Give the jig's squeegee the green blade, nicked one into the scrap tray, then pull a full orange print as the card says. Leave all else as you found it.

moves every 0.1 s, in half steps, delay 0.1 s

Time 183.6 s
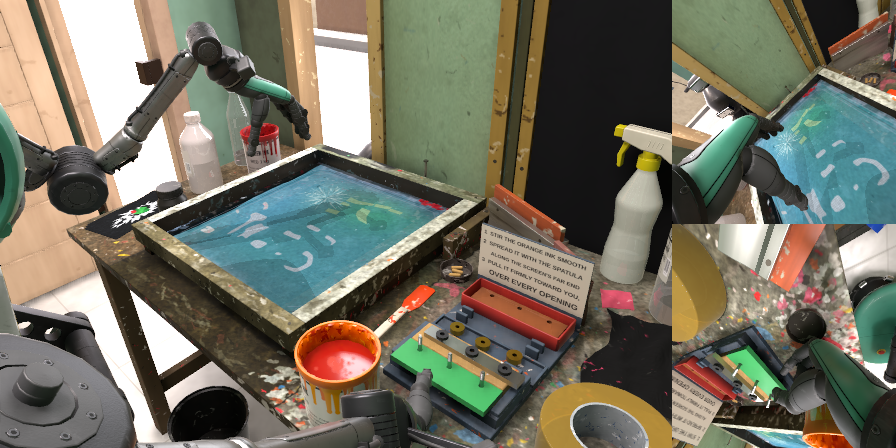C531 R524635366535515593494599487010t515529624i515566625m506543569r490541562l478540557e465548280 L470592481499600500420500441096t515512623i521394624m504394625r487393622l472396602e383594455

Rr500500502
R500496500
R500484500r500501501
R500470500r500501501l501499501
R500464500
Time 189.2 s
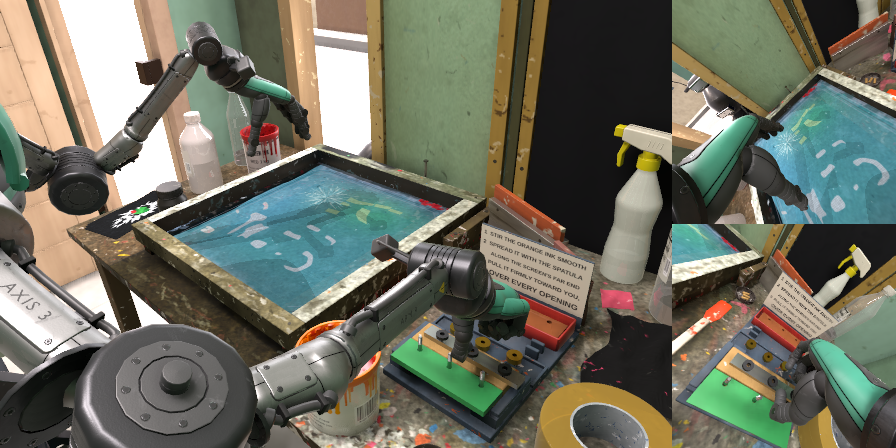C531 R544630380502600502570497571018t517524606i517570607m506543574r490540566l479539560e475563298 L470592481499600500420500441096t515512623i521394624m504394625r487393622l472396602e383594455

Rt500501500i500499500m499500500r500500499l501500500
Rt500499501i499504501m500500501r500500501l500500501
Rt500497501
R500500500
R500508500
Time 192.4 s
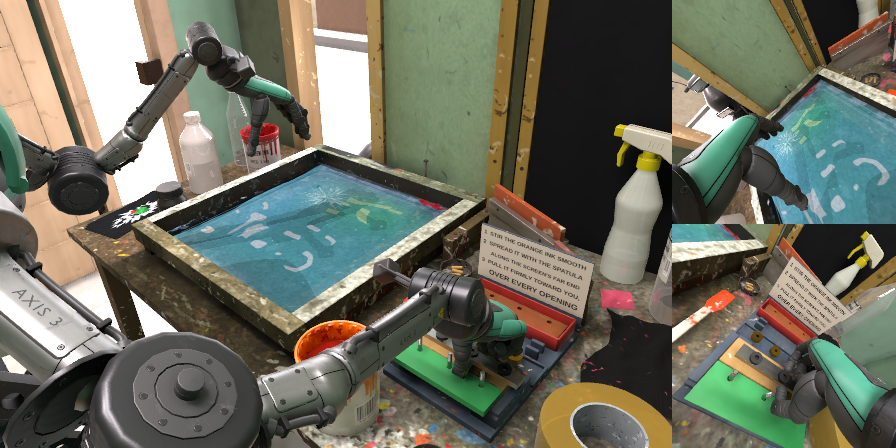C531 R544639380502600502570497571010t518529606i518564607m506543574r490540566l478539560e474567300 L470592481499600500420500441096t515512623i521394624m504394625r487393622l472396602e383594455

Rt500502500i499500500
Rt500500499i500499499l501500499
R500502500t500503498i501496498m500500498r500500498l501500498
Rt500505498i501493497m500500497r500500497l501500497
Rm500500497r500500497
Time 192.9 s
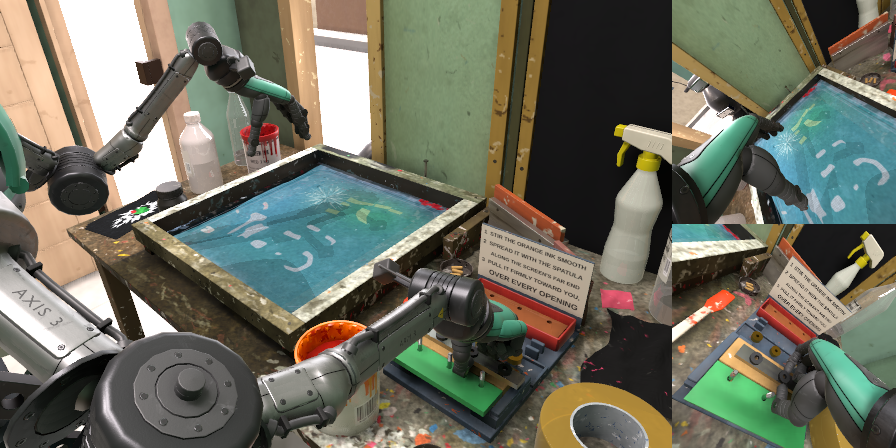C531 R544639380502600502570497571008t517530606i518562607m506544573r490540565l479539559e474567300 L470592481499600500420500441096t515512623i521394624m504394625r487393622l472396602e383594455

R498502499t500506498i501492497m500500497r500500497l501500497
Rt501506498m500500497r500500497
Rm500500497r500500497l500500498
Rm500500497r500500497l500500498
hold
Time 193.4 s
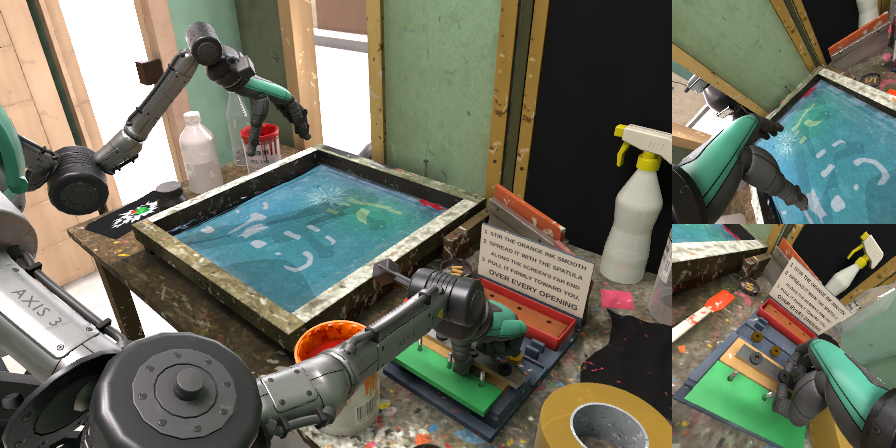C531 R544639380502600502570497571007t517531606i518562608m506544568r490540560l479539555e474567300 L470592481500600500420500441096t515512623i521394624m504394625r487393622l472396602e383594455

Rm500500497r500501497l500501498
hold
R500502500
Rm500501498r499501499l500501499
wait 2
R500498500r500501499l500501499
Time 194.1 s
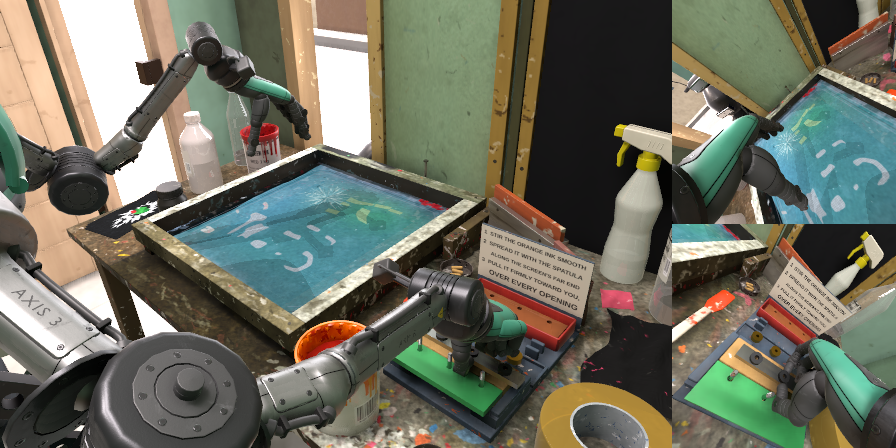C531 R544639380502600502570497571008t517531606i518562608m506545563r490541557l478541552e474567300 L470592481500600500420500441096t515512623i521394624m504394625r487393622l472396602e383594455

R500494500
R500484500
R500474500
R500468500
R498464499
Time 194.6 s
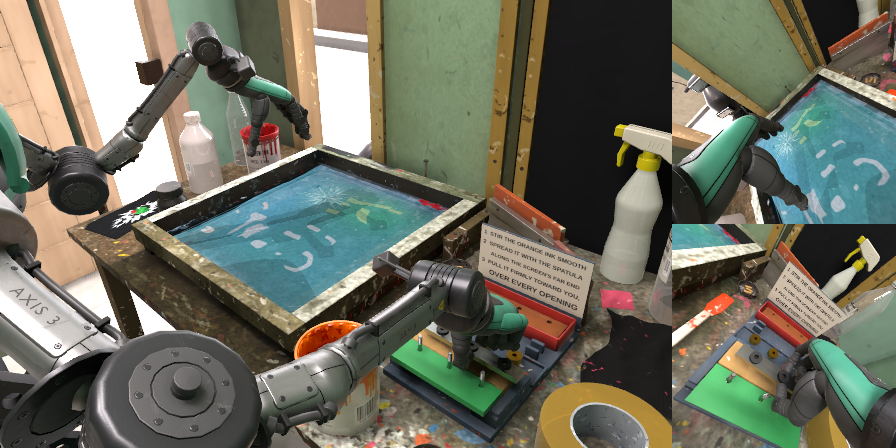C531 R544635380502600502570497571008t518531607i518562608m506545563r490542556l478542551e474566299 L470592481499600500420499441096t515512623i521394624m504394625r487393622l472396602e383594455

R490468497
R481478492
R471490485
R465498483
R469502487
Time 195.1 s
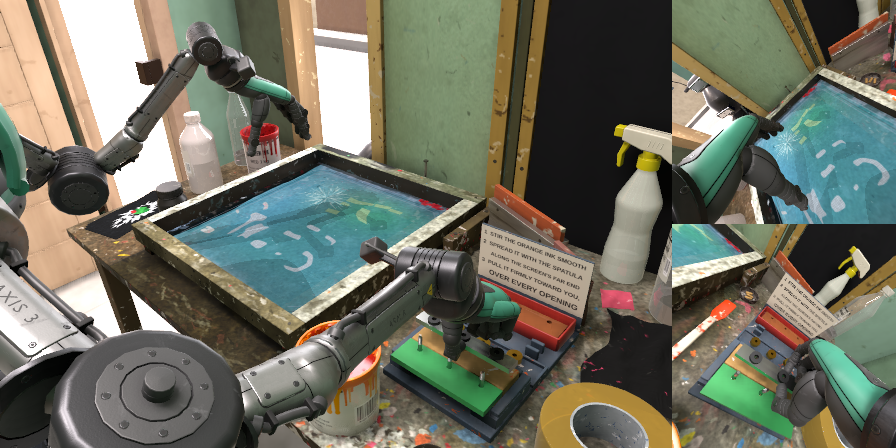C531 R539630378502600502570497571008t518531607i518562608m506545563r490542556l478542551e473562295 L470592481499600500420499441096t515512623i521394624m504394625r487393622l472396602e383594455

R478502491
R489500495
hold
hold
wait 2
R500504500501494502500
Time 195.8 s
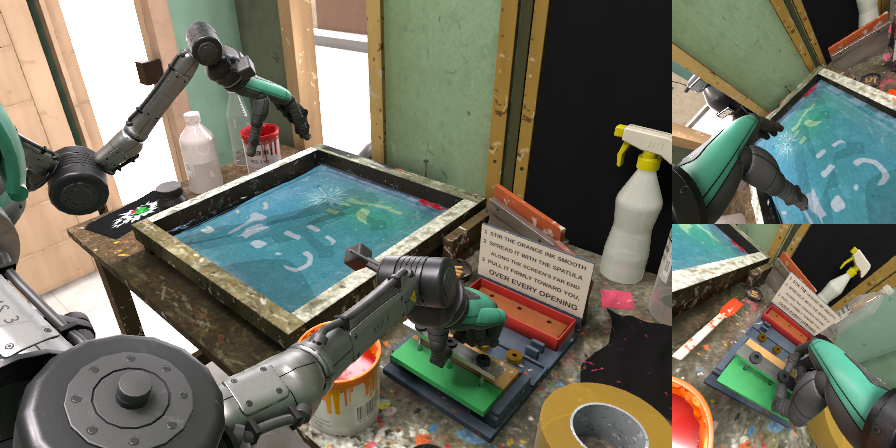C531 R536630376502600502570497571008t518531607i518562608m506545563r490542556l478542551e472559291 L470592481499600500420499441096t515512623i521394624m504394625r487393622l472396602e383594455

R500508500505490504500
R500506500
R501504498
hold
hold
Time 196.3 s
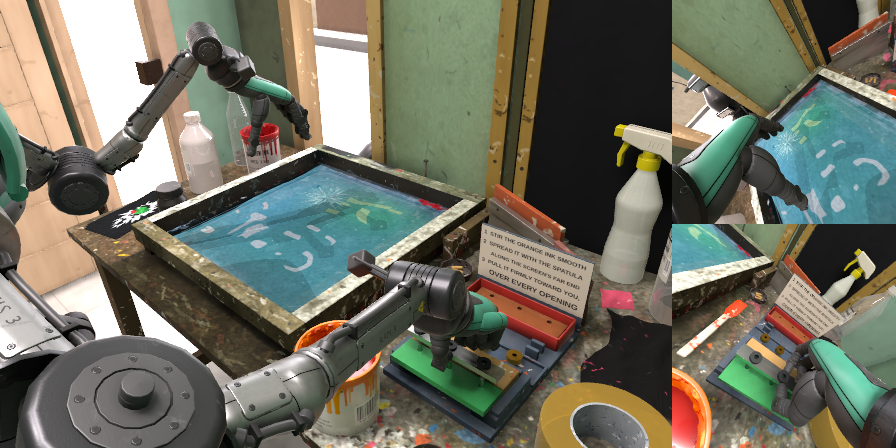C531 R536631376500600504567497574008t518531607i518562608m506545563r490542556l478542551e472559291 L470592481499600500420499441096t515512623i521394624m504394625r487393622l472396602e383594455

hold
R499502502
R500504500
R500508500
R500508500
R500510500
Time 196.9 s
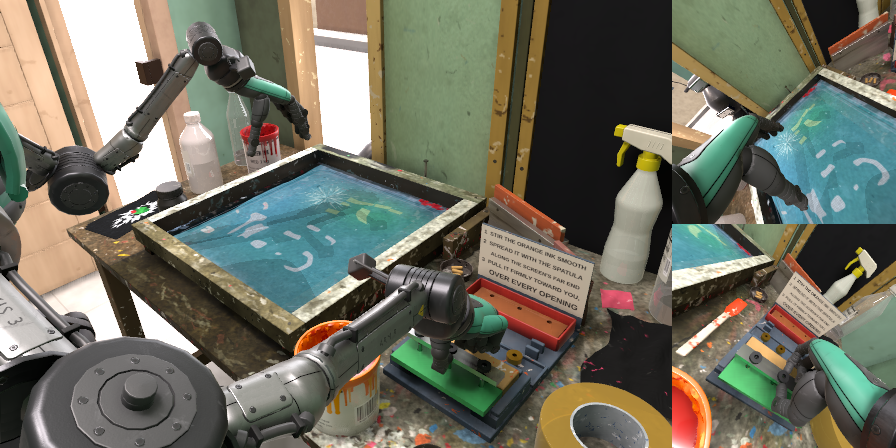C531 R536633377500600504567497574008t518531607i518562608m506545563r490542556l478542551e472560292 L470592481499600500420500441096t515512623i521394624m504394625r487393622l472396602e383594455

R501508498
R498510499
R500508500
R500510500
R500508500
